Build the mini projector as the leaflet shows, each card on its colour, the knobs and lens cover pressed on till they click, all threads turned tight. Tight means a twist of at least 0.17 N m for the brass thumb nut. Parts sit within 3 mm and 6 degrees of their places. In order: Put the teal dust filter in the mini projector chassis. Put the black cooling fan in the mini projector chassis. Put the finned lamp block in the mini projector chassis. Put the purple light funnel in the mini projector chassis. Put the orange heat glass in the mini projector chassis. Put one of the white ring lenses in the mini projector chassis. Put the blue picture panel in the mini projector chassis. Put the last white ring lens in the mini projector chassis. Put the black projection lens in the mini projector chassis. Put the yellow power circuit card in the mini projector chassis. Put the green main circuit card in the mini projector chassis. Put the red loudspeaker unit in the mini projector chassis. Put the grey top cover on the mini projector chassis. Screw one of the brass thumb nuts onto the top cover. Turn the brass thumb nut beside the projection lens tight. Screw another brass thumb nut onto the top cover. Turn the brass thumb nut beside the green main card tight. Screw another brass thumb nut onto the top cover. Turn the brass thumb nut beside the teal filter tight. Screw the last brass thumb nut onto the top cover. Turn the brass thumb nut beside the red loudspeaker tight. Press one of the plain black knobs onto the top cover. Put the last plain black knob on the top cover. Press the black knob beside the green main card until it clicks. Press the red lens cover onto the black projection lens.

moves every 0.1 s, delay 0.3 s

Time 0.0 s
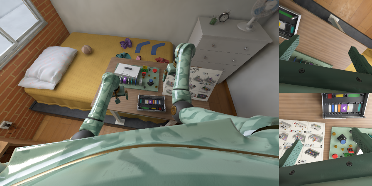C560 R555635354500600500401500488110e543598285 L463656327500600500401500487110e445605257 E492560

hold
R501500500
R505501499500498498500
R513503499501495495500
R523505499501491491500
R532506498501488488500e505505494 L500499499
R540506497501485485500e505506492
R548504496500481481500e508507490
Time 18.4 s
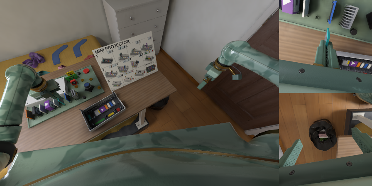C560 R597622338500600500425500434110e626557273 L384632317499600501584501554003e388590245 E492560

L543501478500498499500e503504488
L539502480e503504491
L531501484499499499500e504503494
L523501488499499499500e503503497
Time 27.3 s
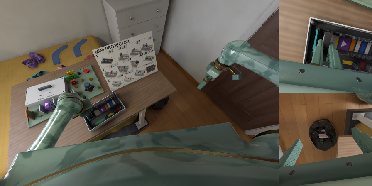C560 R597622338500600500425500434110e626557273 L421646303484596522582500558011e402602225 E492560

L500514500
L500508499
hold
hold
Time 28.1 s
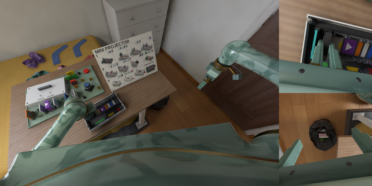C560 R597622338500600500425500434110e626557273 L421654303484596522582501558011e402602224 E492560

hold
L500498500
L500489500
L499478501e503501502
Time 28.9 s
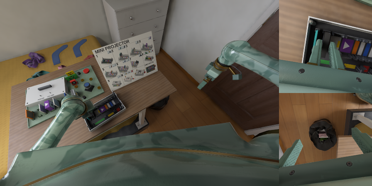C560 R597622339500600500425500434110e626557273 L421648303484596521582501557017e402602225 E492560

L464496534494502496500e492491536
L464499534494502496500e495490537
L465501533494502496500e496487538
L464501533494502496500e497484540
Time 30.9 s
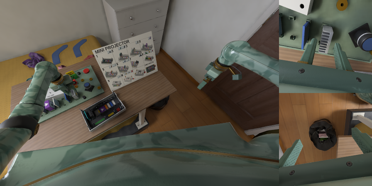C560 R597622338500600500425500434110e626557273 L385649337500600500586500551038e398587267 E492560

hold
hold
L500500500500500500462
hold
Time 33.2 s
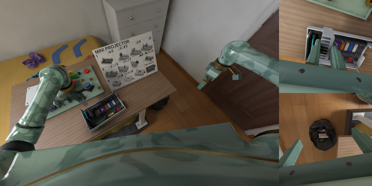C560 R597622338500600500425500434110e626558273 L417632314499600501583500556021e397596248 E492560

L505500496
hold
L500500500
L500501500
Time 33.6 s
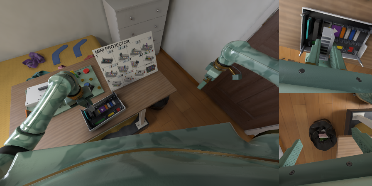C560 R597622338500600500425500434110e626557273 L428632307500600500582500558021e395595245 E492560

L500508500
L500517500
L500525500
L500529500500500500500
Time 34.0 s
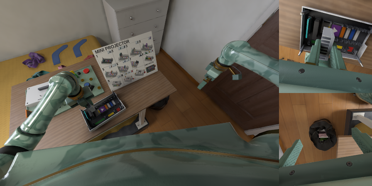C560 R597622338500600500425500434110e626557273 L428633307500600500581500558021e395596245 E492560

L500526500e513510492
L500522499
L500519499500500500500
L500517500
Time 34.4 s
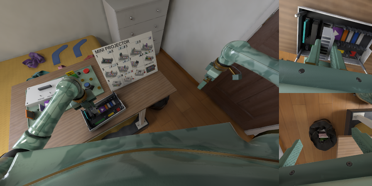C560 R597622338500600500425500434110e626557273 L428642307500600500581500558021e400599242 E492560

L500515500
L500513500
L500508500
hold
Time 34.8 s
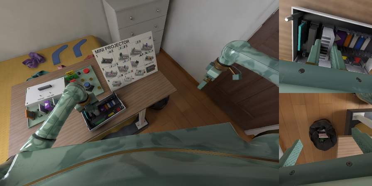C560 R597622338500600500425500434110e626557273 L428651307500600499582500558021e403601240 E492560

hold
hold
L500501500500500500510
L500501500500500500506
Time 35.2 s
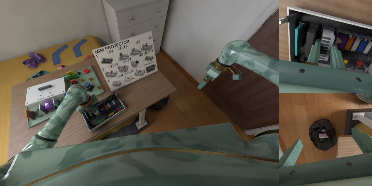C560 R597622338500600500425500434110e626557273 L428654307500600500582501558021e403602240 E492560

hold
hold
L500492499
L500481499
L491471501e491494503
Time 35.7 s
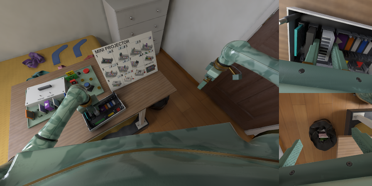C560 R597622338500600500425500434110e626557273 L428655307499600499582501558027e404602240 E492560

L475468503500501500500e482489503
L457473505e476485501
L443485506500502500500e475484498
L437495507500502499515e478485496
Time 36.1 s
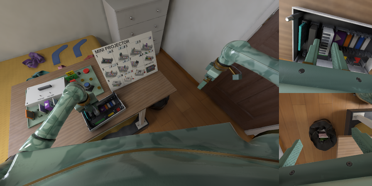C560 R597622338500600500425500434110e626557273 L427648307499600500582501558027e401601240 E492560

L435500507500502500500e481486498
L435500507e485487501
L435501507500502500500e487488505
L435501507e488487509
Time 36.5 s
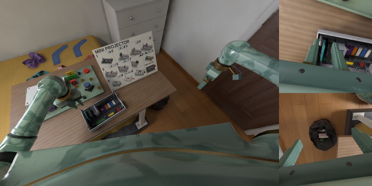C560 R597622338500600500425500434110e626557273 L405641310500600500583500556032e392594240 E492560

L436501507501502501500e490487513
L439500507e492487516
L447501506
L457500505500501501500
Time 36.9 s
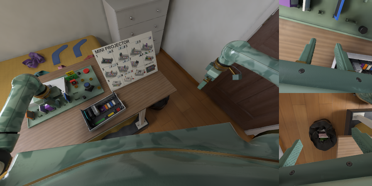C560 R597622338500600500425500434110e626557273 L378641313501600499584500554042e386589242 E492560

L467500504
L479500502500501501500
L491500501
hold
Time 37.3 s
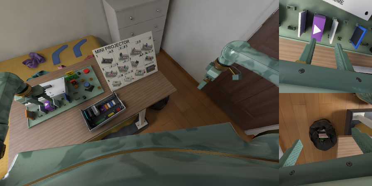C560 R597622338500600500425500434110e626557273 L356642316501600500585499552042e383583249 E492560

L500500500
hold
L500507500
L501520499
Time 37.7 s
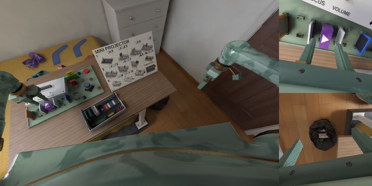C560 R597622338500600500425500434110e626557273 L350642316500600500586500552042e382581252 E492560

L501527499
L500526499500500501500
L500518500
L500508500
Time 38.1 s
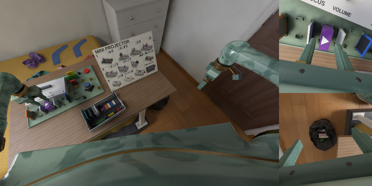C560 R597622339500600500425500434110e626557273 L350645316500600500586500552042e383582253 E492560

hold
hold
L500499500500500500460
L500499500500500500460
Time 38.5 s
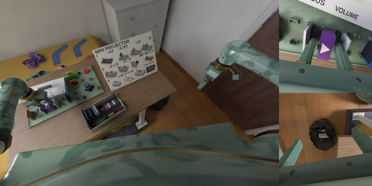C560 R597622338500600500425500434110e626557273 L350653316499600499586501552042e385583255 E492560

L500500499500500500467
L500500499
hold
hold
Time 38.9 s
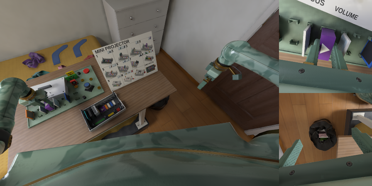C560 R597622338500600500425500434110e626557273 L350653316499600500586501552025e385583255 E492560

L500488500
L501474500
L508461499
L518456498
L536462498500499499500
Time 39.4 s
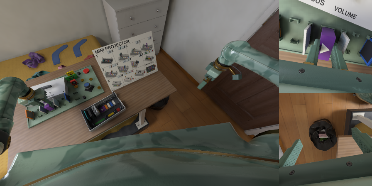C560 R597622338500600500425500434110e626557273 L350650316499600500586501552025e385583254 E492560

L552474498
L562487497499499499500e506511488
L565494497499498499500e509513493
L566499497e510512497
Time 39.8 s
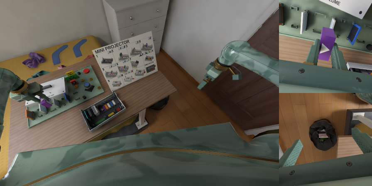C560 R597622338500600500425500434110e626557273 L361634316499600501585501552025e382582247 E492560

L566501498500498499500e511511501
L567501498e513511505
L566501497500498499500e515511508
L565500497e517510512
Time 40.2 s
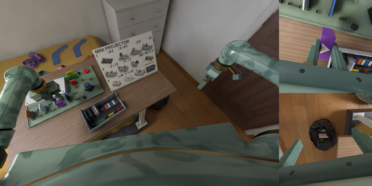C560 R597622338500600500425500434110e626557273 L387632315499600500584501554025e384587243 E492560

L563500498499499499500e519510515
L557500498500499499500e519509516
L549500498500499499500e517508514
L537500498500499499500e515506511
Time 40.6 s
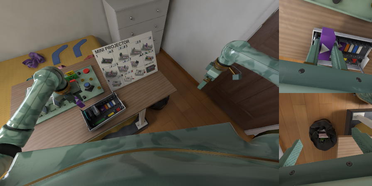C560 R597622338500600500425500434110e626557273 L414632314499600500583501556025e390592246 E492560

L527500499
L515500499
hold
hold
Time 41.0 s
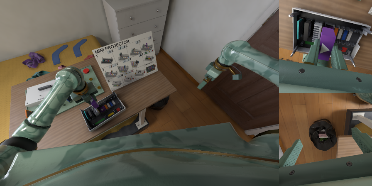C560 R597622338500600500425500434110e626557273 L433632313500600500582500557025e397595252 E492560

hold
L500509500
L500518500
L500525500
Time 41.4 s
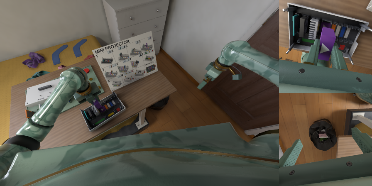C560 R597622338500600500425500434110e626557273 L436633313500600500582500557025e399595253 E492560

L500527500500499501500
L500526500
L500522500e509507493
L500518500
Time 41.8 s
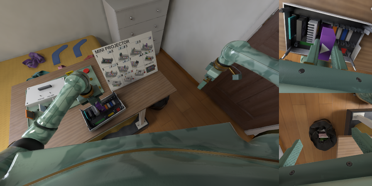C560 R597622338500600500425500434110e626557273 L436641313500600500582500557025e402598251 E492560

L500517499
L500516499
L500514500
L500508500
